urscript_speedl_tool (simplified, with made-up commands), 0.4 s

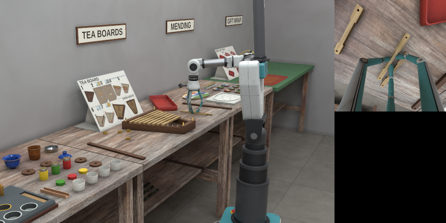R 166 673 2478, 1 100 0, 48 -1 88, 21, tips 0 -5 199, 18 14 200, -18 14 200. Base. Camera 687, 0 26 97, 100 -1 0

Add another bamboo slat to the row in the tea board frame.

speedl(in_tool([-0.004, -0.025, -0.124, 0.00, 0.00, -0.20]), a=5)
rq_move(247)
set_thumb([0.000, 0.000, 0.000])
set_index([0.000, 0.000, 0.000])
set_middle([0.000, 0.000, 0.000])
set_base([0.000, 0.000, 0.000])
